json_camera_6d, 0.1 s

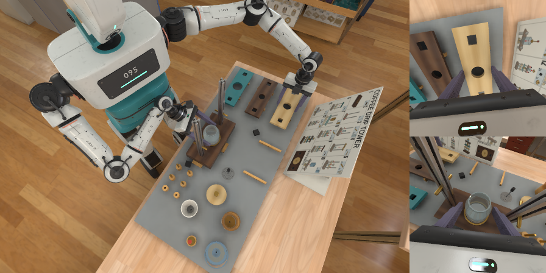R 24 -12 954, 71 45 54, -27 89 -38, 90. L 408 -153 1040, -3 52 85, 86 45 -24, 79. Base. Camera 970, -5 -40 -91
{"right": {"position": [0.024, -0.012, 0.954], "rotation": [0.652, -0.124, -0.748, -0.268, 0.885, -0.380], "gripper": 0.090}, "left": {"position": [0.408, -0.153, 1.040], "rotation": [0.507, -0.725, 0.466, 0.861, 0.447, -0.241], "gripper": 0.079}, "base": [0.000, 0.000, 0.000]}

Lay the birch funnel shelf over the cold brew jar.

{"right": {"position": [0.002, -0.019, 0.952], "rotation": [0.671, -0.129, -0.731, -0.227, 0.902, -0.368], "gripper": 0.090}, "left": {"position": [0.386, -0.158, 1.000], "rotation": [0.506, -0.723, 0.470, 0.862, 0.450, -0.234], "gripper": 0.070}, "base": [0.000, 0.000, 0.000]}
